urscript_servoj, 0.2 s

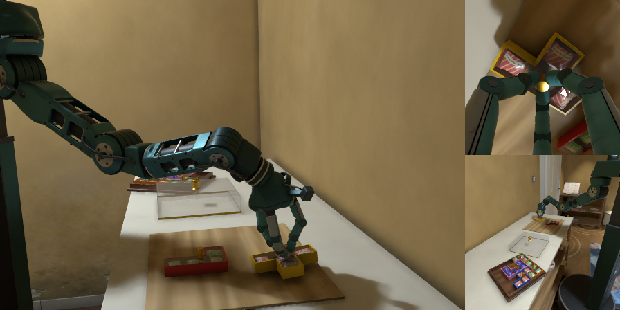R joints 9 55 47 34 -62 132, 738 -39 858, 20 6 -98, -82 -53 -20, 8, tips 0 -12 151, 11 6 152, -11 6 152. Torso joints 583. Base. Camera 923 -906 1214, -31 93 -18, 95 31 -3
servoj([0.1630, 0.9533, 0.8289, 0.5920, -1.0889, 2.3010])
rq_move(242)
set_thumb([0.000, -0.012, 0.151])
set_index([0.011, 0.006, 0.152])
set_middle([-0.011, 0.006, 0.152])
set_torso([0.583])
set_base([0.000, 0.000, 0.0000])

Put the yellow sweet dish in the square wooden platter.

servoj([0.1681, 0.9848, 0.9147, 0.5932, -1.2124, 2.3129])
rq_move(255)
set_thumb([0.000, -0.002, 0.146])
set_index([-0.004, -0.002, 0.143])
set_middle([0.004, -0.002, 0.142])
set_base([0.000, 0.000, -0.0004])
